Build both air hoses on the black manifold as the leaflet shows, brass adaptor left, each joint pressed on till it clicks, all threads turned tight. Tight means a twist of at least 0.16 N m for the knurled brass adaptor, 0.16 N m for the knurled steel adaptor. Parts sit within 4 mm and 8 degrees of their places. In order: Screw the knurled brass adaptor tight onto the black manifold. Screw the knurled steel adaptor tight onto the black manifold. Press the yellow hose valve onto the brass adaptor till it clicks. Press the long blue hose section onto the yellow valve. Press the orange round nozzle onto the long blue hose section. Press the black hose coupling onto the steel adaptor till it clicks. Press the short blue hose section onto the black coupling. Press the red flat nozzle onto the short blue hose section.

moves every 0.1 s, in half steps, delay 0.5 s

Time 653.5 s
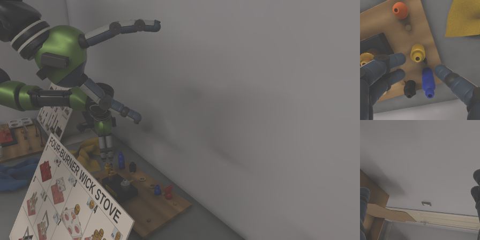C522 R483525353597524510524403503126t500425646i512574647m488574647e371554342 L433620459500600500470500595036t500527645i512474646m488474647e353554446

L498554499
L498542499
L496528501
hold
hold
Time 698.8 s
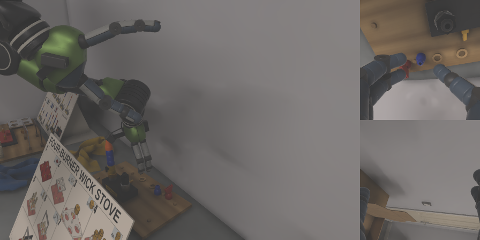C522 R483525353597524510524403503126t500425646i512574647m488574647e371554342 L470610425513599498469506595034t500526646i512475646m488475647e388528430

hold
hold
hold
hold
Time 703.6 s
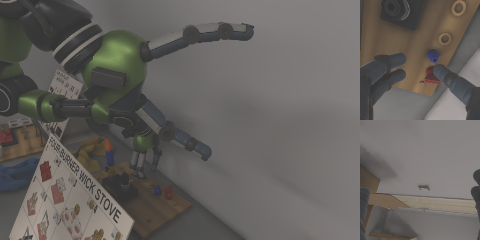C522 R509525323597524498524403500126t500425646i512574647m488574647e397554326 L474616425500600500554500584034t500526646i512475646m488475647e380557432

L533522526
L540548530
L535572526
L521580517
L508576510
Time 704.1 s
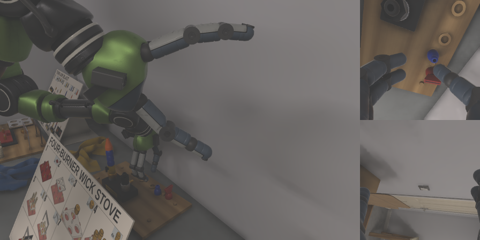C522 R509525323597524498524403500126t500425646i512574647m488574647e397554326 L474616425500600500554500584034t500526646i512475646m488475647e380557432

L501560504
L498548502
L498530502
hold
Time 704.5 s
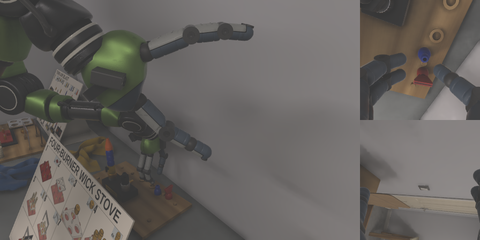C522 R509525323597524498524403500126t500425646i512574647m488574647e397554326 L478621428500600500554500584034t500526646i512475646m488475647e386555432

hold
hold
L498500500
hold
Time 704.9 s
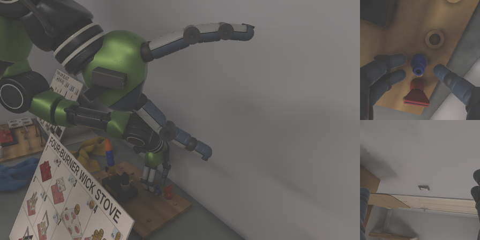C522 R509525323597524498524403500126t500425646i512574647m488574647e396554326 L481632430500600500554500584034t500526646i512475646m488475647e389554431

Lt500496500i500503500m500504500
Lt500495500i500504501m500505500
Lt500495500m500505500
Lt500495500i500504500m500505500
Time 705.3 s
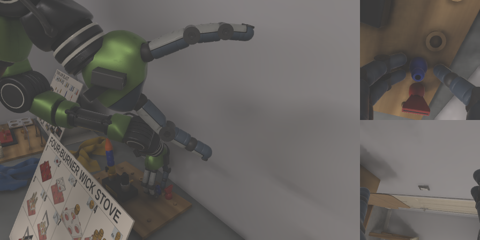C522 R509525323597524498524403500126t500425646i512574647m488574647e397554326 L481635430500600500554500584034t500526646i512475646m488475647e390554431

Lt500495500i500506500m500505500
Lt500495500i500506500m500505500
Lt500495500i500505500m500505500
Lt500497500i500506500m500505500
Lt500495498i500504498m500503498
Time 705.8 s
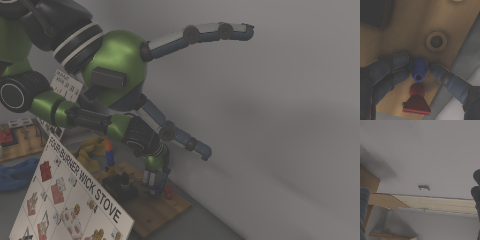C522 R509525323597524498524403500126t500425646i512574647m488574647e397554326 L480635430500600500554500584025t500521646i512478647m488479647e390554431

Lt500487494i500510496m500510496
Lt500479489i500516493m500515493
Lt500478489i500518493m500517493
L496492501i500518492m500518492
L492466500500506500500i500519492
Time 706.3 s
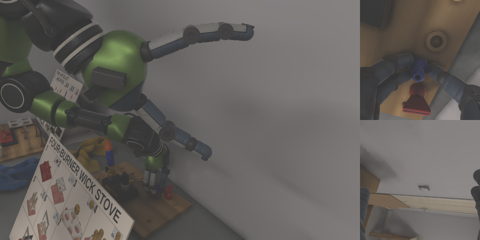C522 R509525323597524498524403500126t500425646i512574647m488574647e397554326 L481635430500600500554500584016t500517646i512483647m488484647e390554431

L480436499500516502500
L456404496499540504500
L428386492497564505500
L404382490496588507500
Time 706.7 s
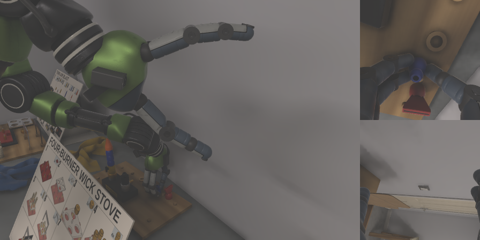C522 R509525323597524498524403500126t500425646i512574647m488574647e397554326 L481635430500600500554500584013t500514644i512484647m488484646e390554431

L390390489494598507500
L395426491494596507500
L410466490495582505500
L440492493495558503500
